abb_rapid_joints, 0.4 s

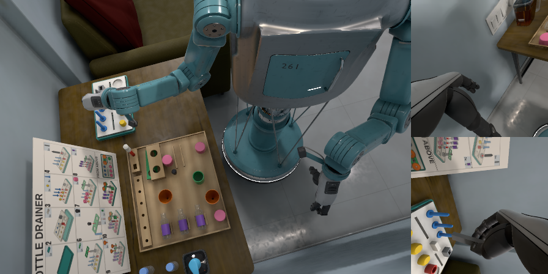R joints -4 11 54 122 -40 -94 1, 101 -646 940, -67 -25 -70, 21 -97 14, 5, tips 15 38 124, 23 58 125, 6 58 125. L joints 37 8 -48 107 14 -108 51, 420 37 882, -28 0 -96, -96 0 28, 96, tips 15 12 123, 21 -106 124, 4 -106 125. Torso joints 330. Base. Camera 592 -231 1717, -39 -6 -92, 1 100 -7
T_ROB_R: MoveAbsJ [-3.9,11.4,53.9,122.2,-40.1,-94.2,0.8], vmax, fine, tool0;
T_ROB_R: g_MoveTo 5.0;
T_ROB_R: Set_thumb [14.9,37.8,123.9];
T_ROB_R: Set_index [23.5,57.7,125.2];
T_ROB_R: Set_middle [5.9,57.9,125.0];
T_ROB_L: MoveAbsJ [37.1,7.8,-47.6,107.2,13.6,-107.9,51.0], vmax, fine, tool0;
T_ROB_L: g_MoveTo 96.0;
T_ROB_L: Set_thumb [15.2,12.0,123.1];
T_ROB_L: Set_index [21.2,-105.6,124.2];
T_ROB_L: Set_middle [4.1,-106.2,125.3];
Set_torso [330.0];
Set_base [0.0,0.0,0.0];

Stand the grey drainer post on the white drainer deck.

T_ROB_R: MoveAbsJ [-15.3,8.1,71.2,118.0,-25.0,-76.8,2.4], vmax, fine, tool0;
T_ROB_R: g_MoveTo 0.0;
T_ROB_R: Set_thumb [17.0,51.9,118.8];
T_ROB_R: Set_index [22.4,50.7,122.9];
T_ROB_R: Set_middle [5.5,51.2,122.1];
T_ROB_L: MoveAbsJ [37.1,7.8,-47.6,107.1,13.6,-107.9,51.0], vmax, fine, tool0;
Set_base [-0.1,0.2,0.0];
